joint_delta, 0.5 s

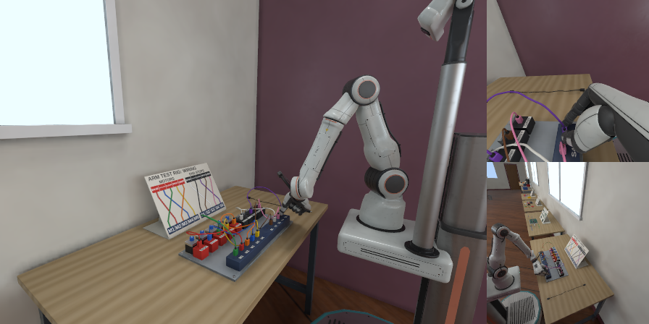R joints -30 15 143 127 -65 45, 477 -6 80, 61 -13 -78, -23 -97 -1, 0, tips 12 49 177, 25 73 179, 9 64 89, -14 61 79, -31 60 72. Torso joints 521. Base. Camera 69 1027 533, 52 -83 -19, -85 -53 2

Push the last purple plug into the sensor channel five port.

R502525497486506518500t512535487i505468485m500500500r500500500l501500500 T499 B500500500
